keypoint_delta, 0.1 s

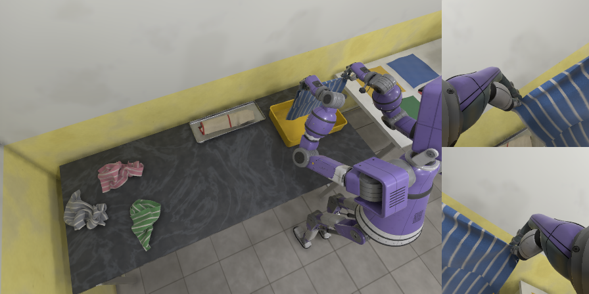R 643 906 929, -17 87 46, -30 -49 82, 0, tips 15 42 123, 22 52 126, 4 51 125, -13 47 121. L 425 905 848, -17 87 47, 30 49 -82, 0, tips 16 -42 124, 23 -54 127, 7 -51 125, -13 -47 122. Base. Camera 1308, 0 87 49, 100 0 0

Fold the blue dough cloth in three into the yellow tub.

R500500500500500500500500500t505531483i496474487m501490495r500500500 L499500500t504464480i496526487m498511494r500500500 B500485500
